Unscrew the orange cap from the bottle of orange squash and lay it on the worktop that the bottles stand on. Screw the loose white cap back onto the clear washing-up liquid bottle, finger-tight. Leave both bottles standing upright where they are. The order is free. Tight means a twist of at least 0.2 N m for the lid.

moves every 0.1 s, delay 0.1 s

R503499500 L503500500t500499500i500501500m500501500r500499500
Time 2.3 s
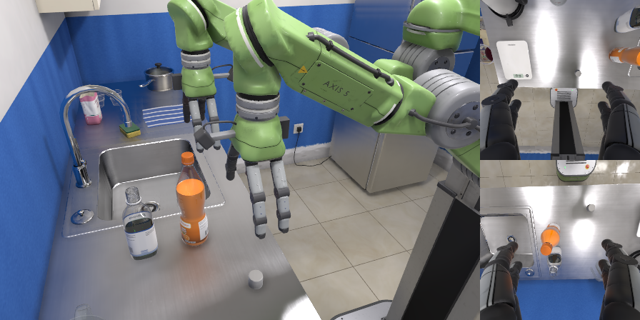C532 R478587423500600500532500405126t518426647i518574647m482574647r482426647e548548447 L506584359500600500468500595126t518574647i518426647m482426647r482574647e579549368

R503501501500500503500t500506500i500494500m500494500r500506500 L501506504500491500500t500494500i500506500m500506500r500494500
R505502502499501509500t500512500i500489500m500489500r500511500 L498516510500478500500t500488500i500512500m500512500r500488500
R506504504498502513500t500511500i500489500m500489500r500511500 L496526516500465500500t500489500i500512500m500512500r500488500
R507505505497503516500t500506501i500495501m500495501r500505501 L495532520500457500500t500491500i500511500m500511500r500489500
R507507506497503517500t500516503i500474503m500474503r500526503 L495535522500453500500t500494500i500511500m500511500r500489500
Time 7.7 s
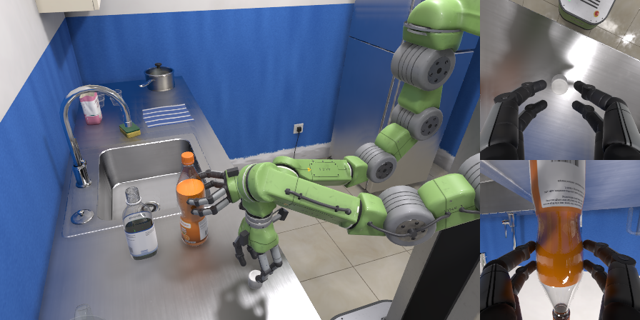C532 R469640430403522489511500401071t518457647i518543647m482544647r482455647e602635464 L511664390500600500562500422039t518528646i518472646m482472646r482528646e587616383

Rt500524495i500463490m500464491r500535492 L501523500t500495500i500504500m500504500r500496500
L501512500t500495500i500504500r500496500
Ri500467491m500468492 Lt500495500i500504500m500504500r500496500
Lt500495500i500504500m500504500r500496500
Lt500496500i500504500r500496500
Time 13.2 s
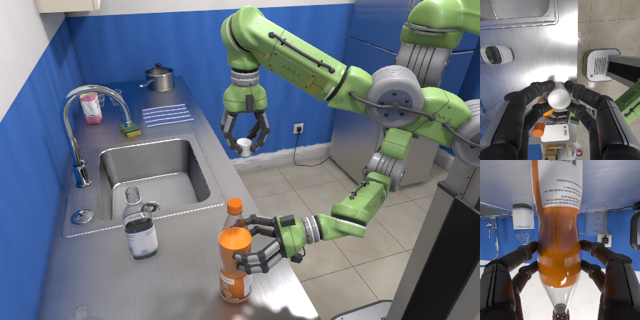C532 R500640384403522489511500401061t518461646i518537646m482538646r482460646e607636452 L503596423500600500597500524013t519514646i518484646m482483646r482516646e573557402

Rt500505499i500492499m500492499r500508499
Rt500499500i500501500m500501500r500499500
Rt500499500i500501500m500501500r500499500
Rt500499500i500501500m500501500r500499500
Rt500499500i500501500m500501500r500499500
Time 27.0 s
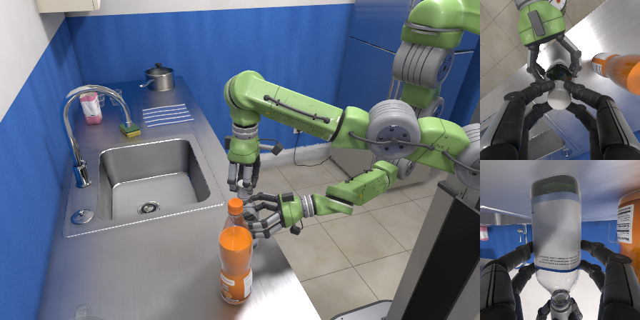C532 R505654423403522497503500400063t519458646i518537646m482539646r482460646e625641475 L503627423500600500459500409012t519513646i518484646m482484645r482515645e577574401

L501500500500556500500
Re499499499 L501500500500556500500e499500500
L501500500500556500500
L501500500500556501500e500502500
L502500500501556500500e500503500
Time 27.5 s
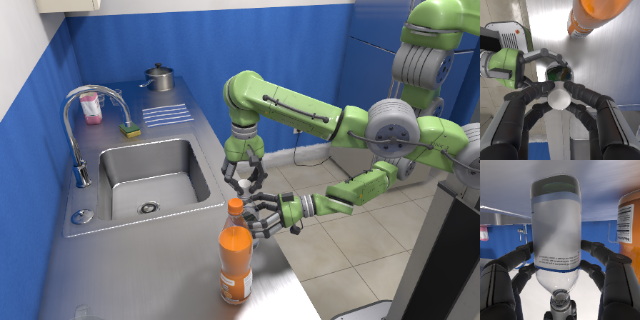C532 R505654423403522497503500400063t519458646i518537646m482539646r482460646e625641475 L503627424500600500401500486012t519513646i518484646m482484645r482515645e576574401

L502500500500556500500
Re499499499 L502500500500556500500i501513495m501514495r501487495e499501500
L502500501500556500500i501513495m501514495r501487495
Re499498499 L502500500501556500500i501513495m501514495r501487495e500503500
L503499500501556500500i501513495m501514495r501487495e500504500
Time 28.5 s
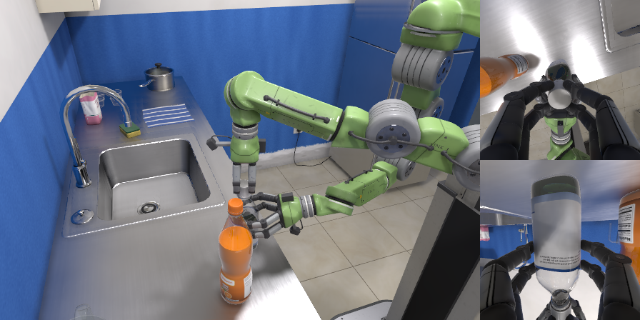C532 R505654423403522498502500400063t519458646i518537646m482539647r482460646e625641475 L503627424500600500507500600012t521511645i518483646m482486645r482515645e577574401

hold
hold
Lt498493497i500515494
Lt498499498i500509496m500505497r500493497
Lt498510500i500496499m500493500r500506500
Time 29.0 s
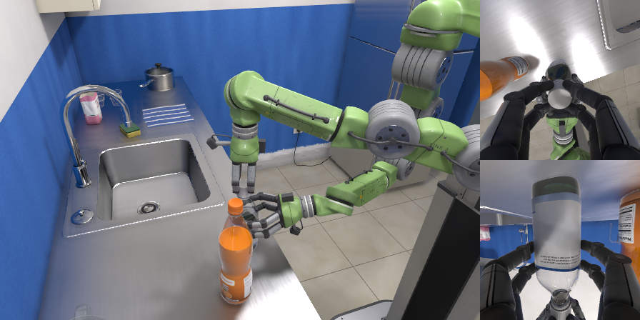C532 R505654423402522499501499400063t519458646i518537646m482539647r482460646e625641475 L503627424500600500508500600012t521511645i518483646m482486645r482515645e577575401

Lt497518501i500488500m500485501r500514501
L502499499t497519502i500487501m500483502r500515501
Lt499513501i500488501m500484502r500511501
Lt500504501i500495501m500494501
Li500499500m500499500
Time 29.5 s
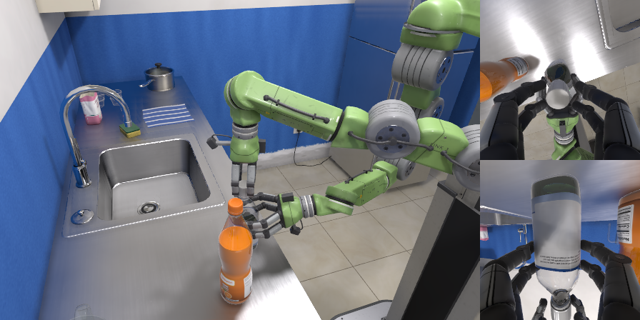C532 R505654423403522497503500400063t519458646i518537646m482539646r482460646e625641475 L503627424500600500509500600046t518531646i518469646m482469647r482529646e577575401

hold
Lt500499500
Lm500501500
hold
L502497499
L502488499
L502476499500501500500e498488500
L502464499e496481500
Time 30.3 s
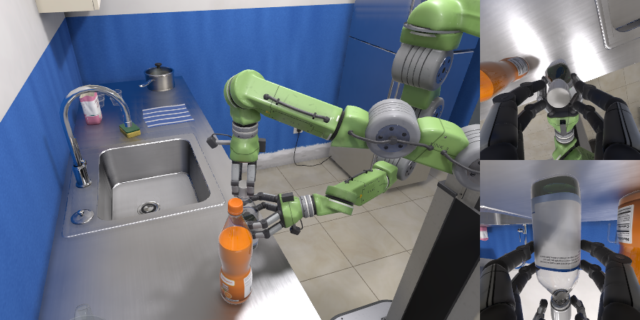C532 R505654423403522497503500400063t519458646i518537646m482539646r482460646e625641475 L503625424500600500509500600045t518530647i518469646m482470646r482530646e577573401

R500498499 L502456498500501500500e496473500
R497492499e498497498 L501450491e496468496
R492487499e497500497 L500453481500501500500e496467491
R482488497 L499463467500502500500e496473483
R471492495 L497475456e496484477
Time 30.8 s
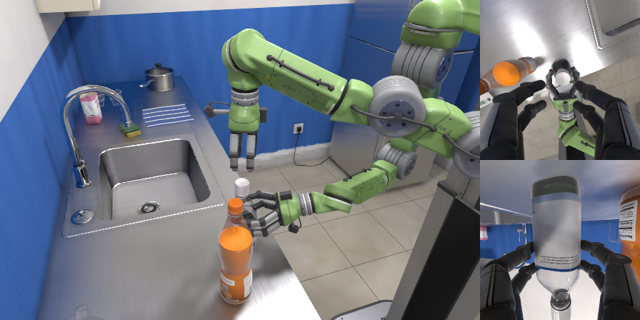C532 R502651423403522497503500400063t519458646i518537646m482539646r482460646e623640473 L502602419500600500512500599045t518530647i518469646m482470646r482530646e575557398

R462496494 L496488449e495494474
R455498494 L495497446500501500500
R450498494 L496500449
R448497495 L497501455
R447497495 L499500464
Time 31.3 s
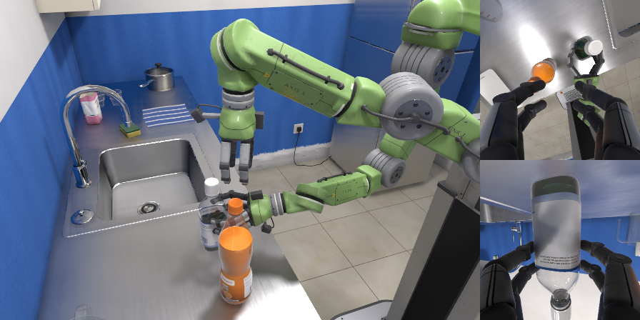C532 R482650421403522497503500400063t519458646i518537646m482539646r482460646e609640464 L499597395500600500514500599045t518530647i518469646m482470646r482530646e574556387

R446497495 L500500474
R447497495 L502499486
R449497495 L503499495500501500500
R453497495
R458496495
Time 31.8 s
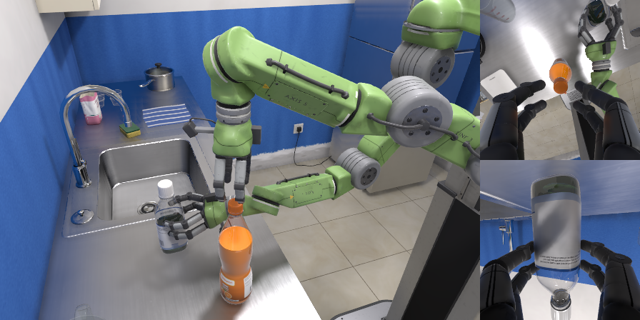C532 R453650419402522497503500400063t519458646i518537646m482539646r482460646e585633454 L497598384500600500514500599045t518530647i518469646m482470646r482530646e573555381

R466497496
R474499496
R484504497
R493507498
R500506500
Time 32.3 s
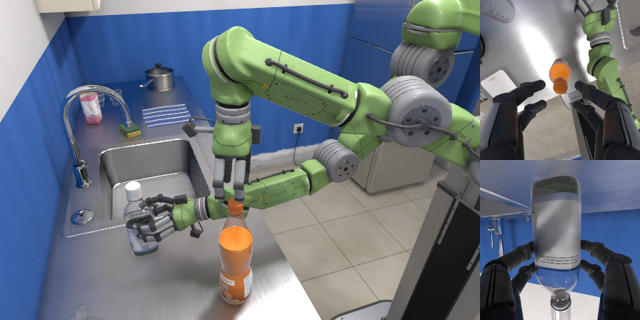C532 R435651417402522497503500400063t519458646i518537646m482539646r482460646e567623449 L497598384500600500514500599045t518530647i518469646m482470646r482530646e573555381

R502502500
hold
hold
hold
hold
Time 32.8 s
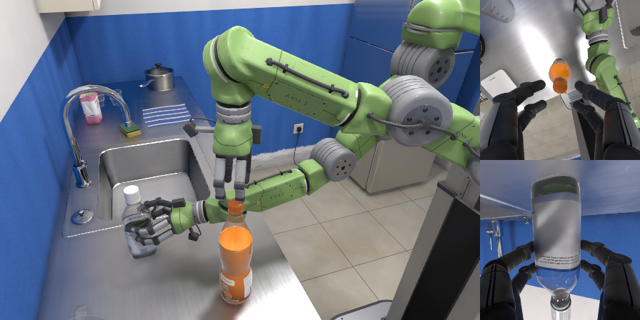C532 R435654417403522497503500400063t519458646i518537646m482539646r482460646e566622448 L498598384500600500514500599045t518530647i518469646m482470646r482530646e573555381

R502499500t500508500i500485498m500485498r500514499
Rt500501500i500500501m500500501r500501500
Rt500499500i500501500m500501500r500499500
Rt500499500i500501500m500501500r500499500
Rt500499500i500501500m500501500r500499500
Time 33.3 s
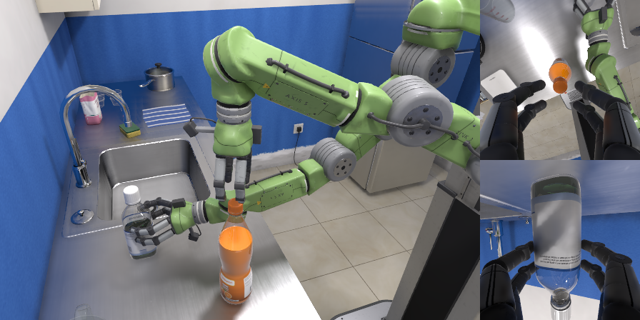C532 R435654417402522497503500400068t519456646i518540647m482542647r482458646e566622448 L498598384500600500514500599045t518530647i518469646m482470646r482530646e573555381

Rt500498500i500501500m500501500r500499500
Rt500493500i500510500m500508500r500493500
Rt500486500i500518499m500516499r500486500
Rt500484500i500520499m500518499r500482500
Rt500491500i500512499m500511499r500489500
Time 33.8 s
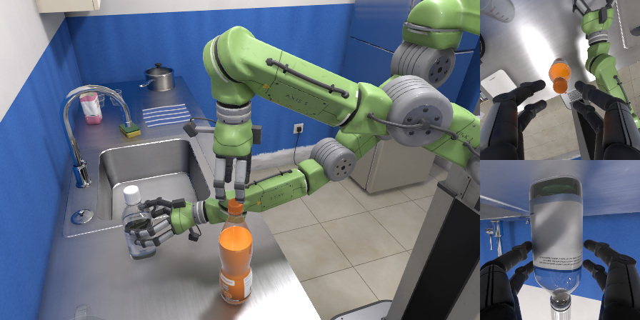C532 R435654417403522497503500400085t519448646i518549647m482549647r482450647e566622448 L498598384500600500514500599045t518530647i518469646m482470646r482530646e573555381

Rt500498500i500504500m500504500r500496500
hold
hold
hold
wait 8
R508498501
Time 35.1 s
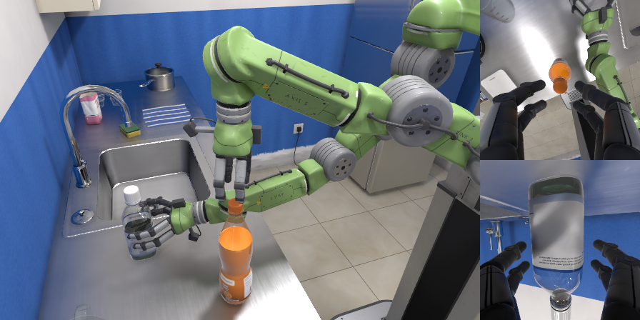C532 R435654417403522497503500400104t519440646i518560647m482560647r482440647e566622448 L498598384500600500514500599045t518530647i518469646m482470646r482530646e573555381

R517497501
R529496501
R539493501
R548493502
R552492504
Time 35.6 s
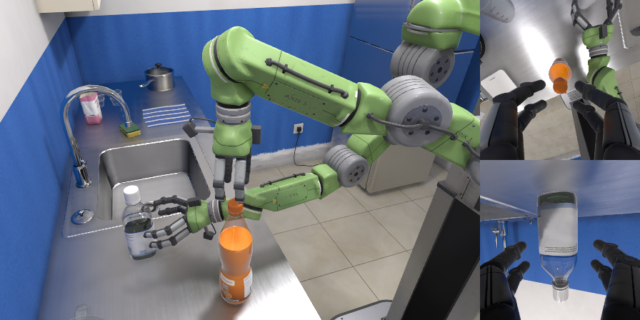C532 R450652417403523497503500400104t519440646i518560647m482560647r482440647e581631452 L498598384500600500514500599045t518530647i518469646m482470646r482530646e573555381

R554493504
R555493505500499500500
R555494505
R554494505500499501500
R554494503
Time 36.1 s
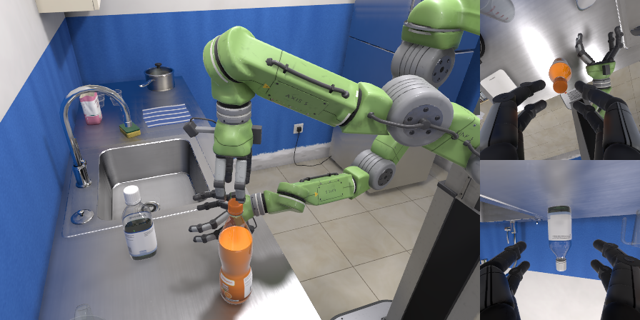C532 R475649419403523496504500400104t519440646i518560647m482560647r482440647e601638460 L498598384500600500514500599045t518530647i518469646m482470646r482530646e573555381

R555493501500499501500
R554492497
R553492492500499501500
R551490485500498501500
R548489478
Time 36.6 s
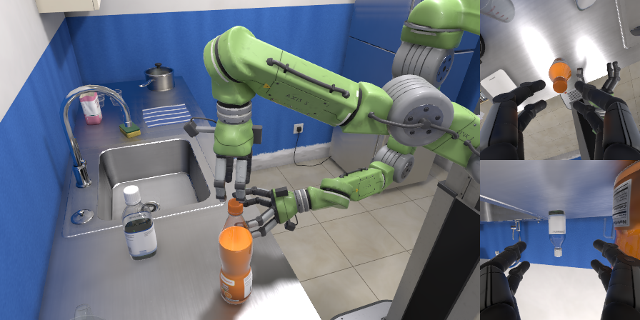C532 R503646417403523493507500400104t519440646i518560647m482560647r482440647e621641471 L498598384500600500514500599045t518530647i518469646m482470646r482530646e573555381

R539489468500498500500
R527489458500498500500
R515489452
R506489450500498501500
R499491456
